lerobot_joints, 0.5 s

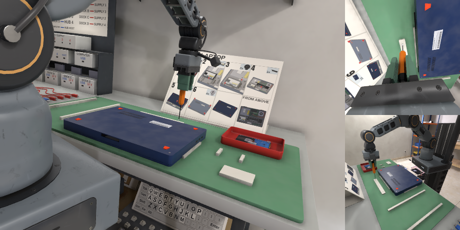R joints -12 50 63 0 68 -88, 635 120 146, 0 0 -100, -99 -17 0, 18. Torso joints 540. Base. Camera -10 -317 257, 78 57 -27, 61 -78 12
{"j1.pos": -11.8, "j2.pos": 49.8, "j3.pos": 62.6, "j4.pos": 0.1, "j5.pos": 67.7, "j6.pos": -87.9, "grip.pos": 19, "t1.pos": 539.9, "forward.pos": 0.0, "left.pos": 0.0, "turn_left.pos": 0.0}

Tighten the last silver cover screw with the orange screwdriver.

{"j1.pos": -11.5, "j2.pos": 48.9, "j3.pos": 62.4, "j4.pos": 0.1, "j5.pos": 68.8, "j6.pos": -91.6, "grip.pos": 10, "t1.pos": 540.0, "forward.pos": 0.0, "left.pos": 0.0, "turn_left.pos": 0.0}
